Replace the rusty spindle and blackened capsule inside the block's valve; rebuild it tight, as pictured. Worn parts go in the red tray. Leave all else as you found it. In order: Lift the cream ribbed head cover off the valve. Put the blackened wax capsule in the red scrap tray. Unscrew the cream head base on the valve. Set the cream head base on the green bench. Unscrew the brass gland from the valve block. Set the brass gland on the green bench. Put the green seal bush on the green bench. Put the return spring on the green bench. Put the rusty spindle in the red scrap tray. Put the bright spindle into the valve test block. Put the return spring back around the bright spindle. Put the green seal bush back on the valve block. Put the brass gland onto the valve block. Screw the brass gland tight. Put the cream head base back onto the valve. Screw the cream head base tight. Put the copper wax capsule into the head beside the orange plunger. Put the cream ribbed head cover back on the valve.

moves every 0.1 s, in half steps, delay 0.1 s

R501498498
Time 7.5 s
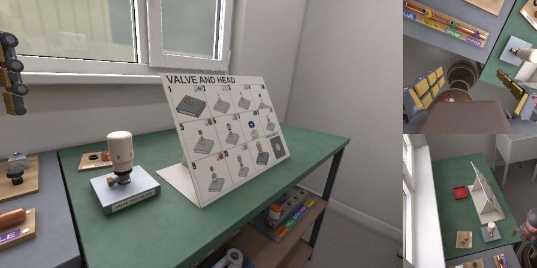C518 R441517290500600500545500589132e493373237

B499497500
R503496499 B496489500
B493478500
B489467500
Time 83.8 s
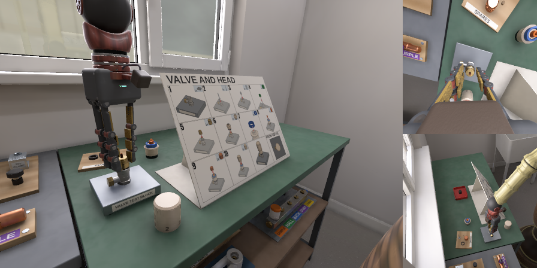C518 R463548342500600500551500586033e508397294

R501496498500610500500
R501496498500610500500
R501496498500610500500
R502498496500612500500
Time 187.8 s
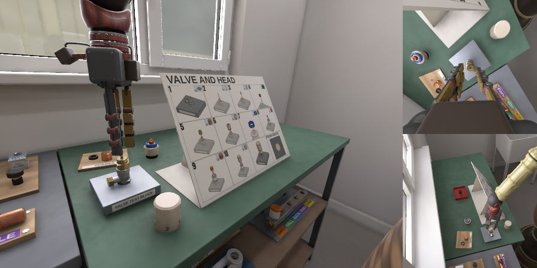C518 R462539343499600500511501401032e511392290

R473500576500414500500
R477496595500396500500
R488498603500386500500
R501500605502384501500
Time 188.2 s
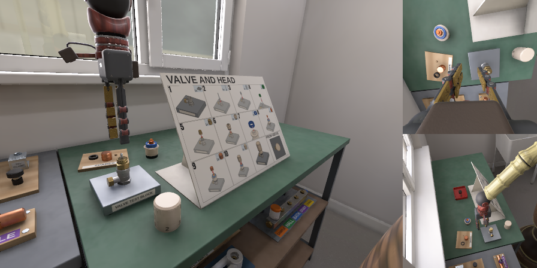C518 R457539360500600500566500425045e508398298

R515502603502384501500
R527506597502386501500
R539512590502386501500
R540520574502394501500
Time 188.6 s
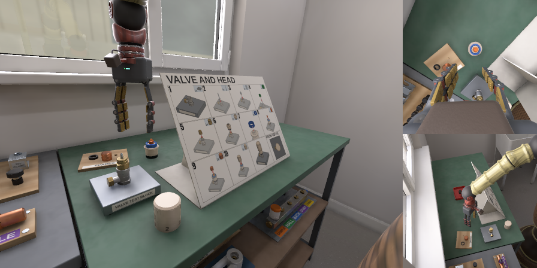C518 R460540381500600499600500496066e508407310

R530522548504414502500
R516520523504440500500
R506508505503470499500
R501498498
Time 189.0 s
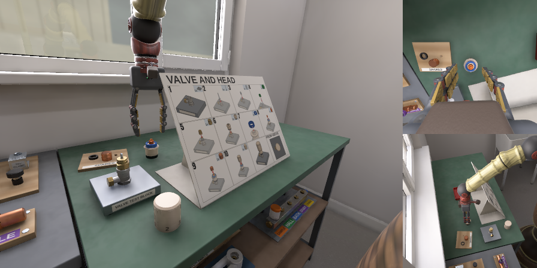C518 R466545390500600500587500548066e510413317

hold
hold
hold
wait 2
R504512497
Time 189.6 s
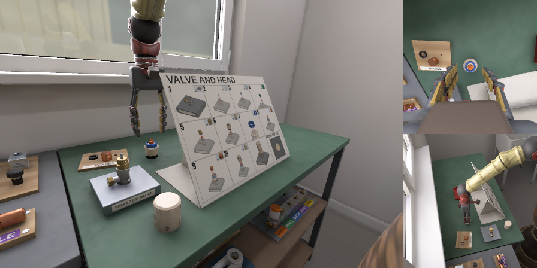C518 R465545390500600500587500549066e510414317

R504530497
R504546497
R501546498
R502538496
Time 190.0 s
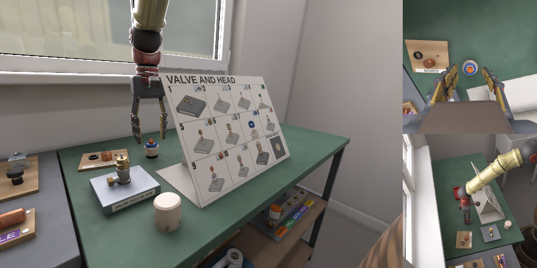C518 R466551390500600500587500549066e510417319

R502528496502500501469
R501516498
R501508498
hold
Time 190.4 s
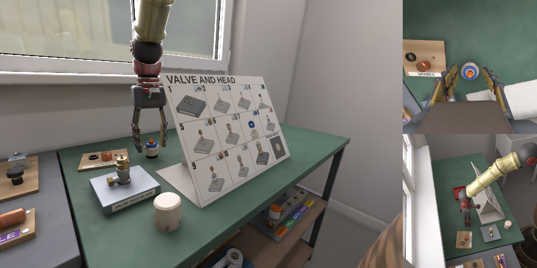C518 R466558390500600500587500549066e509421320

hold
hold
hold
hold
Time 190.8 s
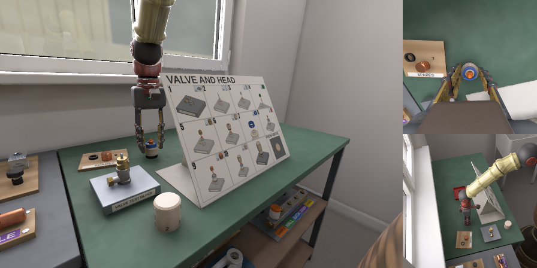C518 R466559390500600500587500549046e508422320

hold
hold
R502486496
R502472496500498500500
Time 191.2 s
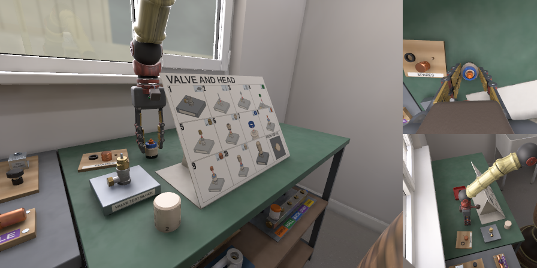C518 R466559390500600500587500549045e508422320

R502444492500488500500
R501420485500476500500
R498406468500462500500
R496408452500452500500
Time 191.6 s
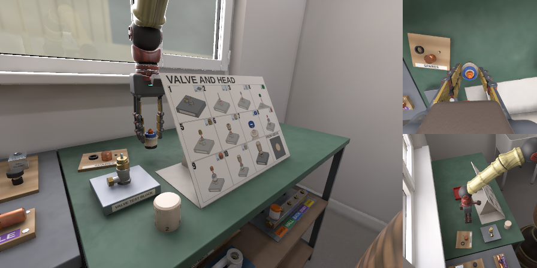C518 R466547388499600501581500559045e510415317

R495422431498446499500
R496436416498444499500
R496456403498444499500
R494470397500444500500
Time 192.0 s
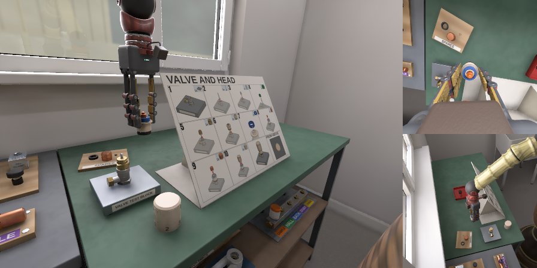C518 R465533374499600501554500584045e513401306

R494484393498444499500
R493490395498444499500
R494496402498444499500
R494500415500446500500
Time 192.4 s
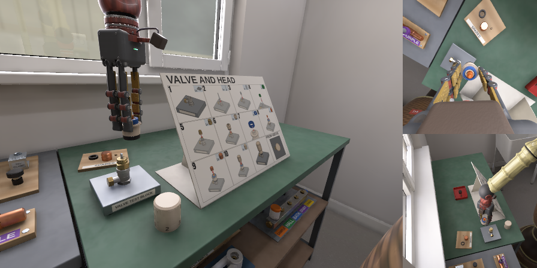C518 R464530356500600501522499598045e514391294

R496504438498456499500
R498504462498468499500
R500502482498482499500
hold
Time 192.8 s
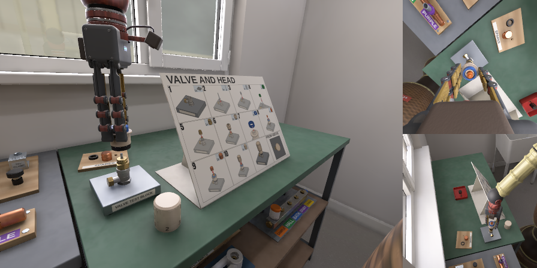C518 R463532342500600500488500599045e513388287

hold
hold
R503496499
hold
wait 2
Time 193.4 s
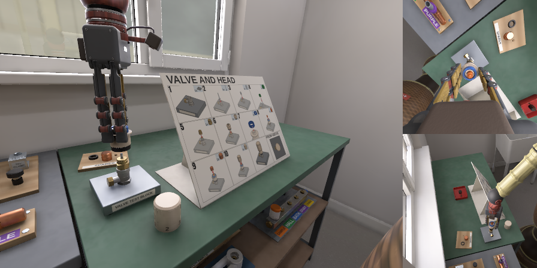C518 R463532342500600500487500599045e514388287

hold
R501498498
R501502498
R501506498
R501508498
R501508498
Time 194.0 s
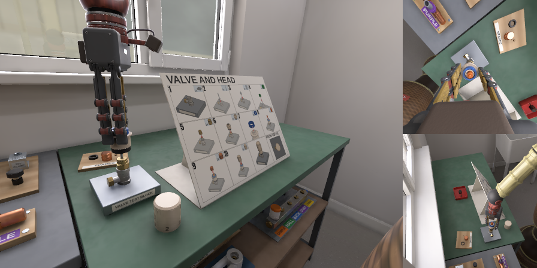C518 R463533342500600500487500599045e513389287

R501508498
R501508498
R501508498
R501510498
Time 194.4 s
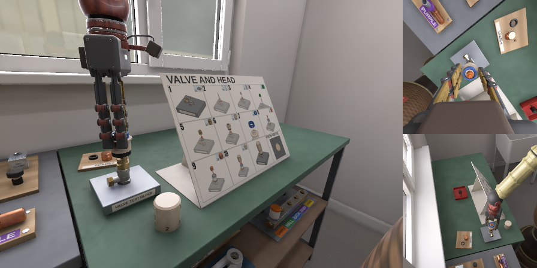C518 R463535343500600500487500599045e512390288

R501508498
R501508498
R501508498
R501508498
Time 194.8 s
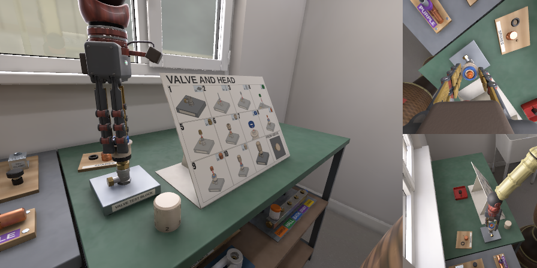C518 R463538343500600500487500599045e511391289

R501508498
R501508498
R501508498
R501506498
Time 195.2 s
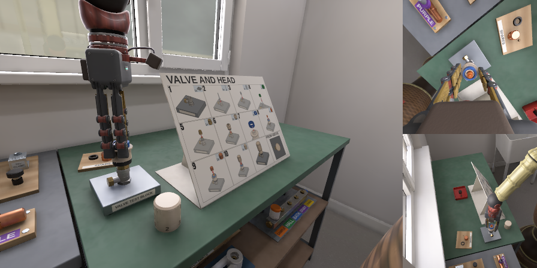C518 R463540343500600500487500599045e510393290

R501504498
hold
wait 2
R502500496
R502504496
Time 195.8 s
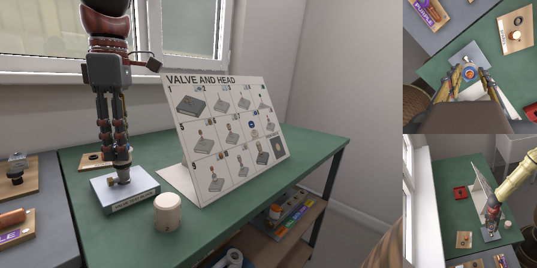C518 R462542343500600500487500599045e510394291

R502508496
R501508498
R503510499
R503508499501502503500
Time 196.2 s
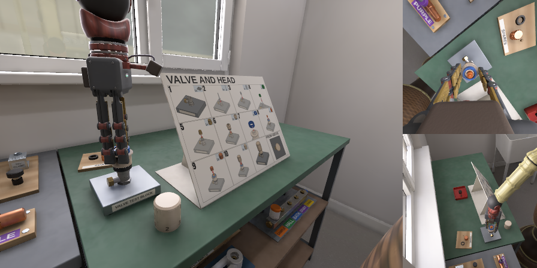C518 R462543342500600500487500599045e509395292

R502504496499516502500
R502502496500534500500
R502502496500564500500
R502502496500590500500
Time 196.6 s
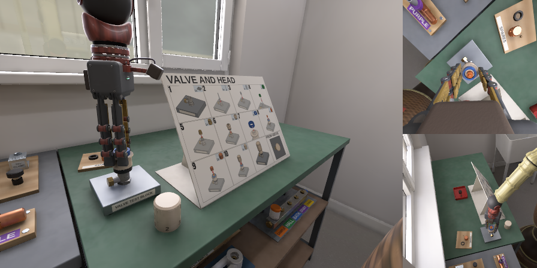C518 R463544343499600500498500600045e509395292

R502502496500606500500
R502502496500610500500
R502502496500610500500
R502502496500608500500
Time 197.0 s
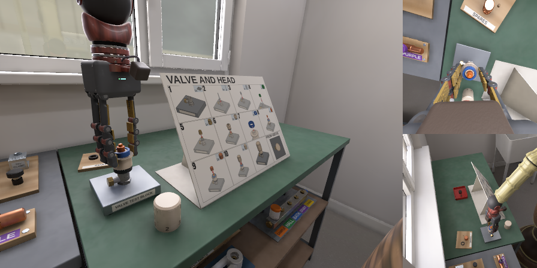C518 R463545343500600500561500579045e509395292

R500502496500608500500
R500502496500608500500
R500502496499610502500
R500502496499610502500
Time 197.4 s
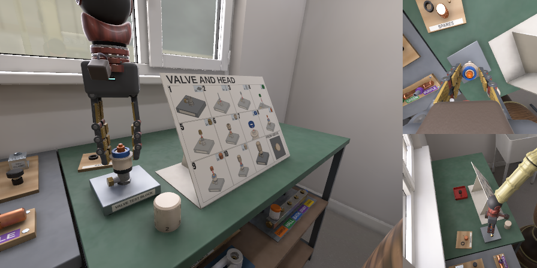C518 R463545343500600501597500525045e509395292

R499502497499608502500
R499502497499608502500
R499502497499610502500
R499502497500610500500
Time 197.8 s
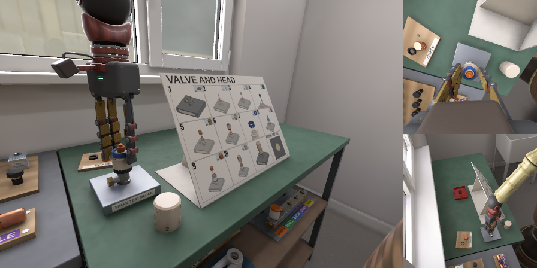C518 R463545343500600500583500444045e509395292

R499502497500608500500
R499502497500608500500
R499502497500610500500
R499502497500610500500
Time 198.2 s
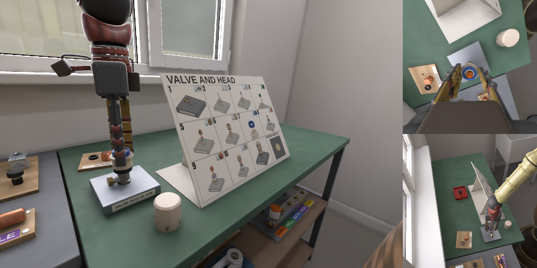C518 R463545342500600500522500402045e509395292

R499502497500608500500
R499502497500602500510
R501502498500568500508
hold
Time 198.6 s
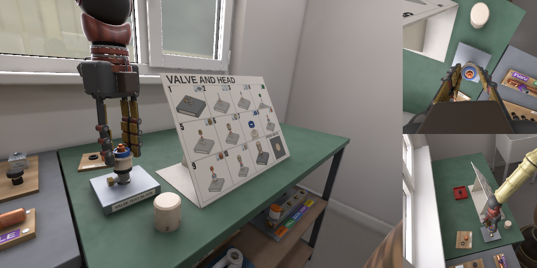C518 R463545342500600500450500413045e509396292

hold
hold
R501500498
R502496496502498501500
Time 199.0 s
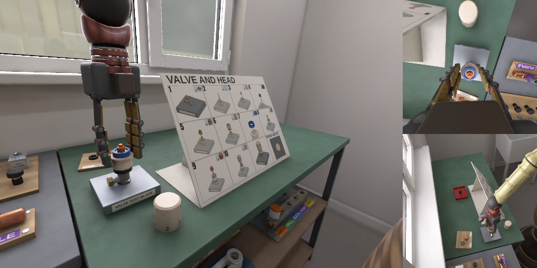C518 R462546343500600500440500420053e509396292

R502494496502486501500
R502494496500466500500
R501494498500430500500
R501496498500402500500
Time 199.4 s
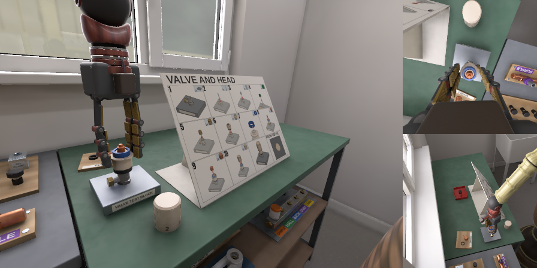C518 R463545342500600500449500414053e509396292

R503496499500386500500
R503496499500382500500
R501496498500382500500
R501496498500382500500
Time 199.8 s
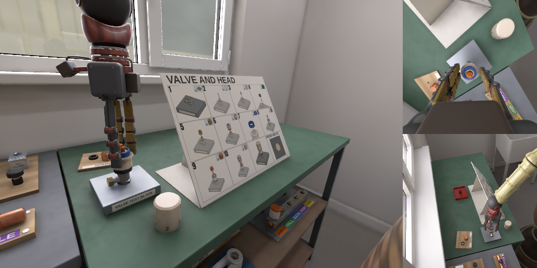C518 R463545343500600500510500401053e509395292

R501498498500382500500
R501498498500382500500
R502498496500382500500
R502496496500382500500
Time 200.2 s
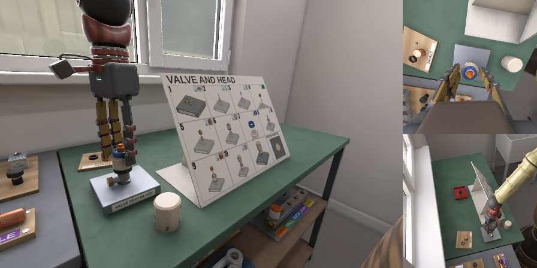C518 R463545343500600500580500440053e509396292

R501496498500382500500
R501496498500382500500
R501496498500382500500
R503496499500382500500
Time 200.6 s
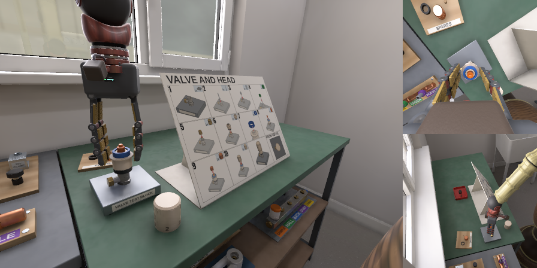C518 R462545342500600500596500529053e509396292

R503496499502382501500
R501498498502382501500
R502498496500382500500
R501496498500390500482
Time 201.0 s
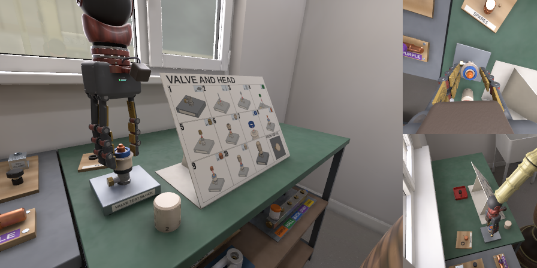C518 R463545343500600500552500585053e509395292

R501496498500424500500
R501496498500462500500
R501498498500488500500
hold
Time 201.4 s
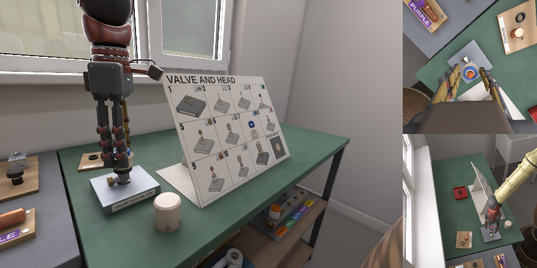C518 R463545342500600500489500599050e509395292

hold
hold
hold
R501498498500514500500
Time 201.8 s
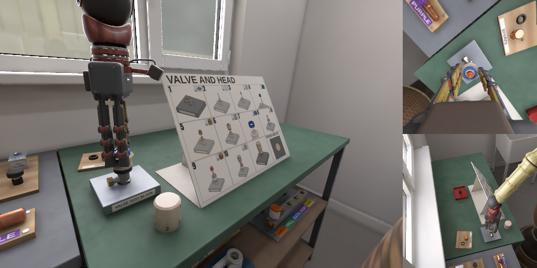C518 R463545343500600500488500599045e509396292

R501496498500534500500
R501496498500566500500
R502496496500592500500
R502496496500604500500
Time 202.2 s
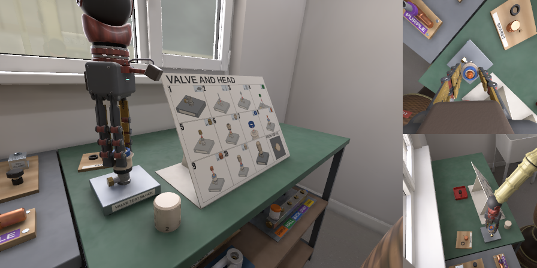C518 R463545343500600500504500600045e509396292

R502496496500606500500
R502496496500608500500
R502496496500608500500
R502498496500608500500
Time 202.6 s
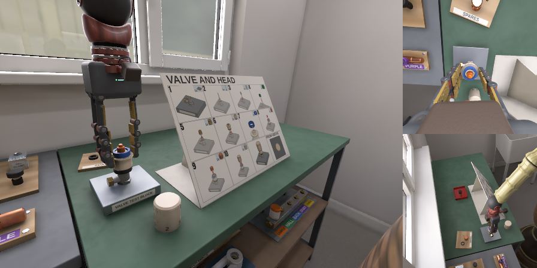C518 R463545343500600500575500566045e509395292

R502498496500608500500
R502498496500608500500
R502498496500606500500
R499498497500606500500
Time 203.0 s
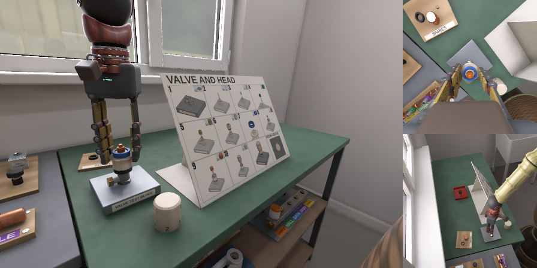C518 R463545343500600500600500496045e509395292

R499498497500608500500
R499498497500608500500
R499498497500608500500
R499498497499608502500
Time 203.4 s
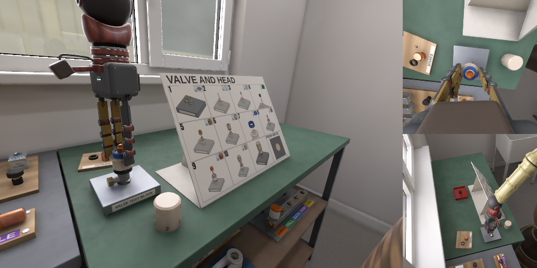C518 R463545343500600501577500436045e509396292

R499498497499608502500
R499498497500608500500
R499498497500608500500
R499498497499608502500
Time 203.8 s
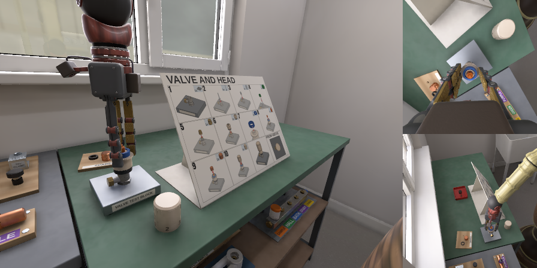C518 R463545343500600501502501400045e509396292

R501498498499600502510
R501498498500564500508
R501496498500526500500
hold
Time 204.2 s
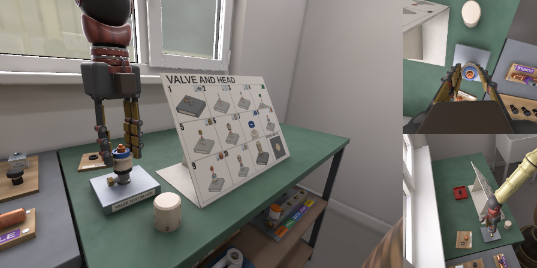C518 R463545342500600501442501419045e509396292

hold
hold
R501496498500494500500
R501498498500458500500
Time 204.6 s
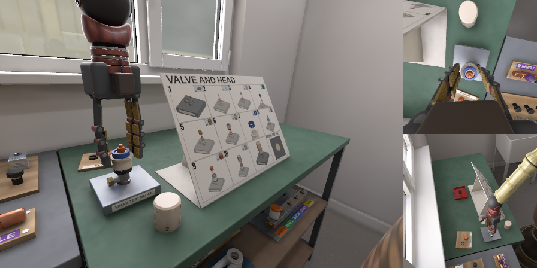C518 R463545342500600500440500420053e509395292

R501498498500418500500
R501496498500394500500
R501496498500390500500
R501496498500390500500
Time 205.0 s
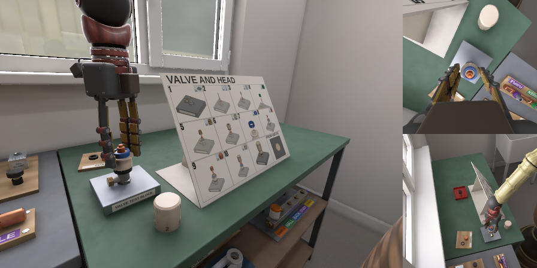C518 R463545343500600500483500402053e509396292

R501498498500390500500
R501496498500390500500
R502496496500390500500
R502496496500390500500
